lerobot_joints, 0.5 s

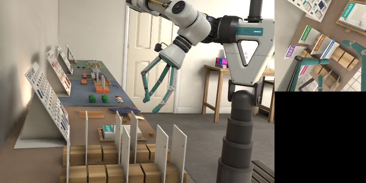R joints 112 30 -112 98 -107 89 112, 613 -180 1015, 40 -41 -82, -58 57 -57, 108, tips 0 23 184, 69 39 200, -68 39 200. Torso joints 370. Base. Camera 1400 330 1222, -82 -54 -19, -56 82 6
{"j1.pos": 111.7, "j2.pos": 30.3, "j3.pos": -112.2, "j4.pos": 98.3, "j5.pos": -107.4, "j6.pos": 88.9, "j7.pos": 111.8, "grip.pos": 62, "thumb_x.pos": 0.0, "thumb_y.pos": 23.2, "thumb_z.pos": 184.2, "index_x.pos": 68.6, "index_y.pos": 39.0, "index_z.pos": 200.0, "middle_x.pos": -68.2, "middle_y.pos": 39.2, "middle_z.pos": 199.9, "t1.pos": 369.9, "forward.pos": 0.0, "left.pos": 0.0, "turn_left.pos": 0.0}

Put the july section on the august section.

{"j1.pos": 106.5, "j2.pos": 0.8, "j3.pos": -117.4, "j4.pos": 78.7, "j5.pos": -120.0, "j6.pos": 97.2, "j7.pos": 122.1, "grip.pos": 62, "thumb_x.pos": 0.0, "thumb_y.pos": 23.0, "thumb_z.pos": 184.3, "index_x.pos": 68.5, "index_y.pos": 39.0, "index_z.pos": 200.0, "middle_x.pos": -68.9, "middle_y.pos": 39.1, "middle_z.pos": 200.2, "t1.pos": 369.7, "forward.pos": 0.1, "left.pos": 0.0, "turn_left.pos": 0.0}
